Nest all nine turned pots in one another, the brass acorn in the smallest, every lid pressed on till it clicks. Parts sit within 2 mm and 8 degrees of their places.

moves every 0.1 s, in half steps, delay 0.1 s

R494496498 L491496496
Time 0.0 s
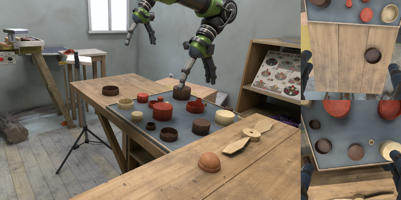C522 R541554423500600500581500559126t500425646i512574647m488574647e484468393 L489534516500600500419500441126t500575645i512426647m488426647e432447488

B503499501
B511496502
R498498499 L494496498 B522492505
B532488507
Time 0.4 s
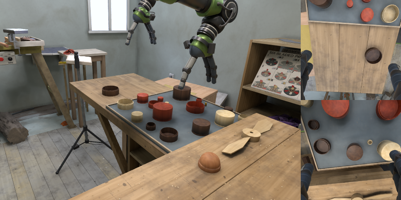C522 R543553425500600500580500559126t500425646i512574647m488574647e486468394 L490533517500600500419500441126t500575645i512426647m488426647e434446489

B538486508
B540485508
B538486508
B533488507
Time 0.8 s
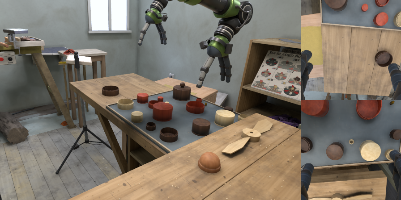C522 R560554434499600500579501561126t500425646i512574647m488574647e502467402 L506534526499600500421499439126t500575645i512426647m488426647e447445495

B524492505
B513496503
hold
hold
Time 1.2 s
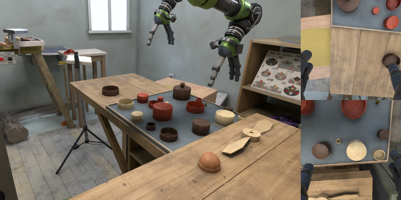C522 R569554439499600500578501562126t500425646i512574647m488574647e512469406 L514534530499600500422499438126t500575645i512426647m488426647e457446499

hold
hold
hold
hold
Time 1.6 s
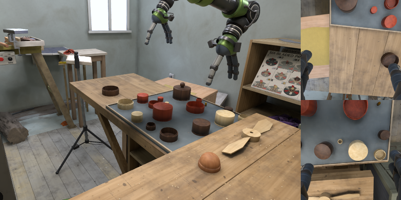C522 R567553439500600500578500562126t500425646i512574647m488574647e512468406 L511533530500600500422500438126t500575645i512426647m488426647e456446499

hold
hold
hold
hold
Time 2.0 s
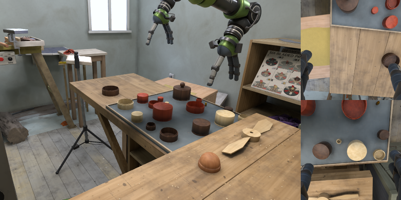C522 R568554439500600500578500562126t500425646i512574647m488574647e512468406 L512534530500600500422500438126t500575645i512426647m488426647e457446499

hold
hold
R501490507503492499500t500504500i500496500m500496500 L490516498504504495500
R505482518506482496500t500512500i500488500m500488500 L486540496509508491500
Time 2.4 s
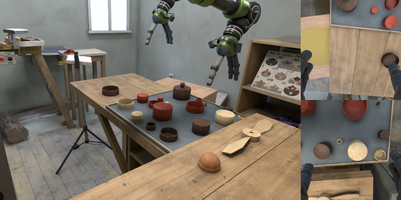C522 R568554439500600500578500562126t500425646i512574647m488574647e512468406 L512534530500600500422500438126t500575645i512426647m488426647e456446499

R510468531509468495500 L475570493515512483500
R511458538511458494500t500511499i500489499m500489499 L463586489521512474500
R514452542514452493500t500511499i500490499m500490499 L445590481522510468500
R513454537514452493500t500511500i500489500m500489500 L429582473522506466500
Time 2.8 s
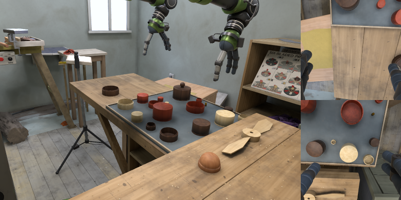C522 R570549445502600506564494577104t500439646i512560647m488560647e511468408 L508547529511599509419514444126t500575645i512426647m488426647e446465492

R517458534514452493500t500512500i500488500m500488500 L417572465521504466500
R521458536516448494500t500513500i500487500m500487500 L400566455520502467500
R528456540519436491500t500512500i500488500m500488500 L375562441516502470500
R531456541520426490500t500512500i500488500m500488500 L352554428513500477500
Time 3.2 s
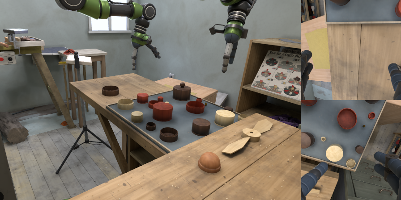C522 R574541452502599516537484591076t500453645i512546646m488546646e510469409 L494560523531593520422537449126t500575645i512426647m488426647e420489478

R529460536519422489500t500512500i500488500m500488500 L341546421508498484500
R525464532514422489500t500512500i500488500m500488500 L337540414503496493500
R521472530510422487500t500512500i500488500m500488500 L336538412498494499500
R515478529507420486500t500512500i500488500m500488500 L338536408495494506500
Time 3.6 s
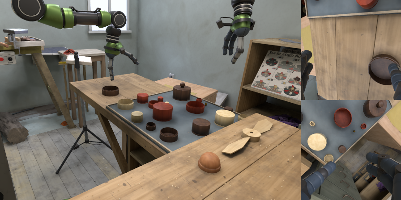C522 R579534459497596527491473596048t500467646i512532647m488532647e509468410 L466568509538589524427545450126t500575645i512426647m488426647e389500459

R511484529505418485500t500512500i500488500m500488500 L340534407492496512500
R501488531501420485500i500492500m500492500 L343532406489496515500
R493490534496422485500t500508497i500494498m500494498 L346530405487496518500
R482494538492422483500t500503500i500497500m500497500 L346528404485496522500
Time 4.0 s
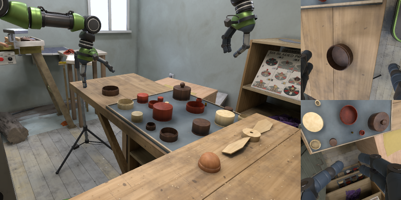C522 R581532464492596526444474579024t500480646i512520647m488520647e507469411 L438574493532592521425538445126t500575645i512426647m488426647e367498443

R473498543488422483500t500507498i500495499m500495499 L347524402484496525500
R464500547484422482500t500516494i500487496m500487496 L350520401483496527500
R456500552483422481500t500501500i500499500m500499500 L356516401480496528500
R451500552482428483500t500508497i500492498m500492498 L367512407481496526500
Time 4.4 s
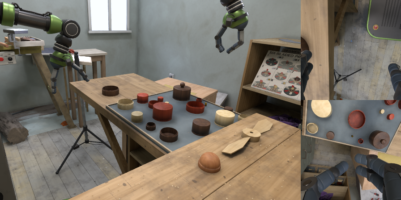C522 R577532472492599514412486545005t500491642i512512644m488512644e502472413 L411578475517598512422521441126t500575645i512426647m488426647e352491431

R448502550483436483500t500491504i500505503m500505503 L383508416482496525500
R454500540486450487500 L406504432486498520500
R465500528491466491500 L434502451491498515500
R479498517494482495500 L461500471493500510500
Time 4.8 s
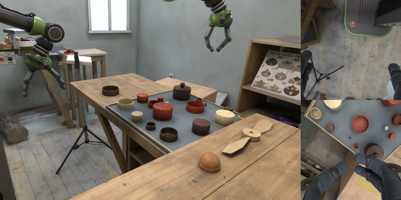C522 R568532480498600502400498510013t500485645i512514646m488514646e495475416 L391580461503600502422504438126t500575645i512426647m488426647e344485423

L481500484
hold
hold
hold
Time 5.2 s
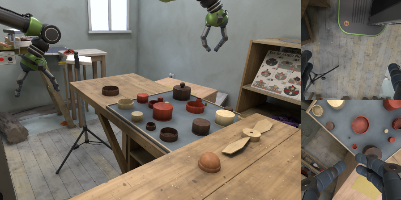C522 R567532482500600499400500504016t500483645i512516647m488516647e493476417 L387580458500600500422500438126t500575645i512426647m488426647e342484421

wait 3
R497498496
hold
R497498496
hold
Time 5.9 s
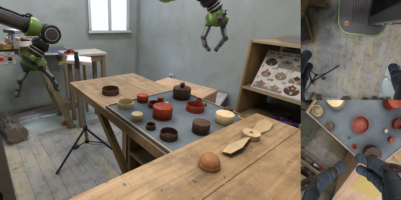C522 R567532482500600500400500505016t500483645i512516647m488516647e493476417 L387580458500600500422500438126t500575645i512426647m488426647e342484421

hold
R499500497 L498502499
R499510497e500512500 L498510499e498512504
R499522497e500524500 L498522499e498524504
R499536497e500540500 L501536498e498540504
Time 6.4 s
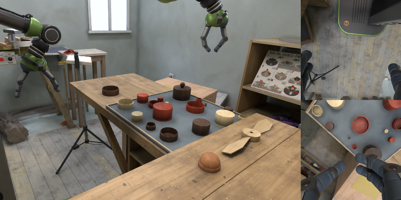C522 R567533482500600500400500505016t500483645i512516647m488516647e493476417 L387581458500600500422500438126t500575645i512426647m488426647e342484421

R498546499e500548500 L498548499e501548503
R498558499e500552500 L498560499e503556504
R498562499e500554500 L498564499e505556504
R499558497e500552500 L499558497e502556505
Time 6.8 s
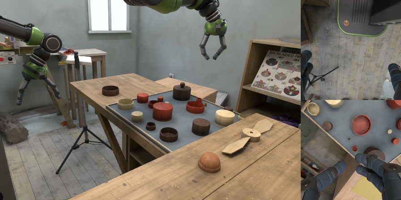C522 R566542482500600500400500505016t500483645i512516647m488516647e493484417 L387590458500600500422500438126t500575645i512426647m488426647e342492421

R499552497e500552500 L499554497e501552503
R499550497e500552500 L498550499e499552502
R498550499e500552500 L498552499e500552500
R498550499e500552500 L498552499e499554502
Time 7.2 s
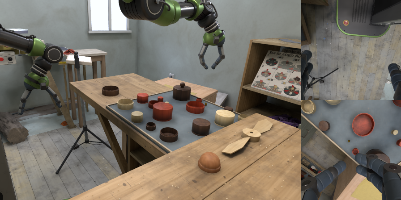C522 R567552482500600500400500505016t500483645i512516647m488516647e493493417 L387600458500600500422500438126t500575645i512426647m488426647e342501422

R498550499e500552500 L498552499e499554502
R499554497e500552500 L498554499e501554503
R499552497e500552500 L498552499e501552503
R499550497e500552500 L499550497e499552502
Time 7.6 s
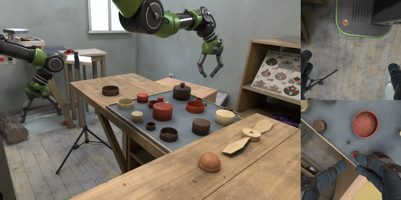C522 R566562482500600500400500505016t500483645i512516647m488516647e493503417 L387610458500600500422500438126t500575645i512426647m488426647e342511422

R498550499e500552500 L499550497e499552502
R498552499e500552500 L498552499e499554502
R498550499e500552500 L500552500e501554503
R499546497e500552500 L500548500e499552502
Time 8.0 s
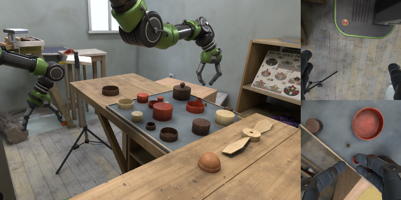C522 R566571482500600500400500505016t500483645i512516647m488516647e493512417 L387619458500600500422500438126t500575645i512426647m488426647e342520422

R499538497e500552500 L498540499e496550500
R499528497e500540500 L498528499e496538498
hold
hold
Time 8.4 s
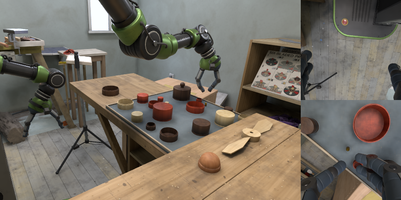C522 R566577482500600500400500505016t500483645i512516647m488516647e493521417 L387626458500600500422500438126t500575645i512426647m488426647e342529421

hold
R505516498
R510536498
R512560497
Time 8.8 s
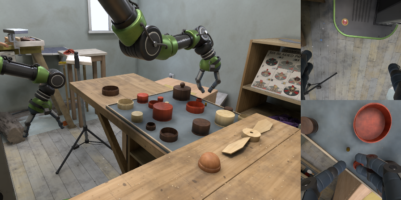C522 R567579481500600500400500505016t500483645i512516647m488516647e493522417 L387626458500600500422500438126t500575645i512426647m488426647e342530421

R508574497
R504570497501500498500
R499554497
R498530499
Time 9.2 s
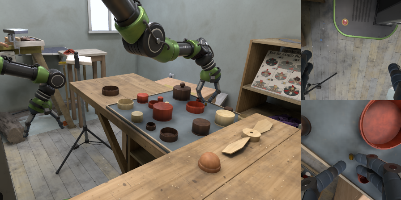C522 R569591481500600499400500505016t500483645i512516647m488516647e495519418 L387626459500600500422500438126t500575645i512426647m488426647e342530421

hold
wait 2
Rt500503500i500495500m500495500
Rt500504500
Ri500494500m500494500
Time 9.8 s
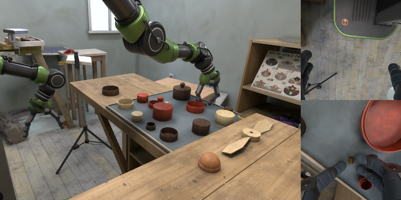C522 R568594481500600500400500505015t500483645i512515647m488515647e495519419 L387626458500600500422500438126t500575645i512426647m488426647e342530421

Rt500504501i500494500m500494500
Rt500504501i500494500m500494500
Rt500505500i500494500m500494500
Rt500502499i500498499m500499499
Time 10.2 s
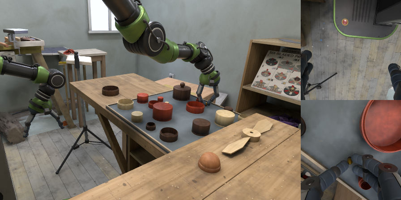C522 R568594481500600500400500505004t500488646i512509647m488508647e495519419 L387626458500600500422500438126t500575645i512426647m488426647e342530421

Rt500504497i500496497m500498498
R499496497
R499482497t500506498i500493498m500497499
R497464492502502501500t500505499
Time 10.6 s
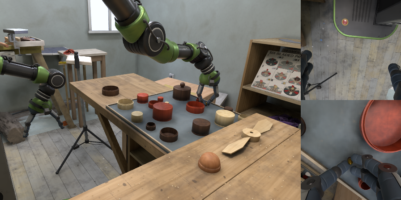C522 R568594481500600500400500505000t500490645i512509647m488505645e495519419 L387626458500600500422500438126t500575645i512426647m488426647e342530421

R496450476502512501500 L499500497
R492446456501522503500
R491454443501530503500
R490464436500536504500
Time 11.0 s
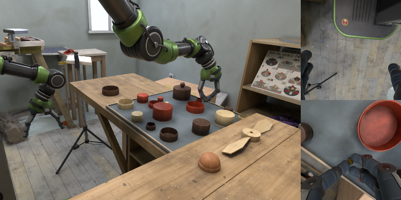C522 R568587478500600501401500511000t500490645i512509648m488503645e493523415 L387626458500600500422500438126t500575645i512426647m488426647e342530421

R489476433500538504500
R490484436499538506500
R490492438499538506500
R490492438499538506500
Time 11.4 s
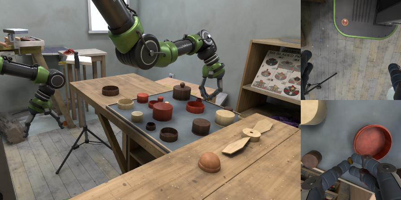C522 R566582467498600502405497532000t500490645i512509648m488503645e491527409 L387626458500600500422500438126t500575645i512426647m488426647e342530421

R490496438499538506500
R490496438498538504500
R490498438497538505500
R488498437497538505500
